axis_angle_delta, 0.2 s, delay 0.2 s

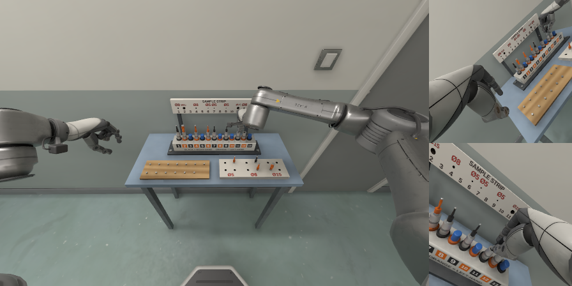R 723 -124 145, 29 0 -96, 96 0 29, 1, tips 16 37 134, 17 62 136, 7 48 71, -11 45 63. L 507 362 230, 19 -7 -98, -92 33 -21, 18, tips 15 -27 134, 17 -75 136, 7 -47 80, -11 -44 71. Base. Head 0 43. Camera 138 2 593, 72 0 -69, 0 -100 0

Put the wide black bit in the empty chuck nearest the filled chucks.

right position: -0.1 0.0 -0.5; rotation: -0.01 1.00 0.01 3.5; gripper: 0.0; thumb: 0.0 0.5 -0.1; index: 0.1 -0.5 -0.1; middle: 0.0 0.0 0.0; ring: 0.0 0.0 0.0
left gripper: 1.8; thumb: 0.0 0.0 0.0; index: 0.0 0.0 0.0; middle: 0.0 0.0 0.0; ring: 0.0 0.0 0.0
base: 0.0 0.0 0.0
head: -0.1 -0.1
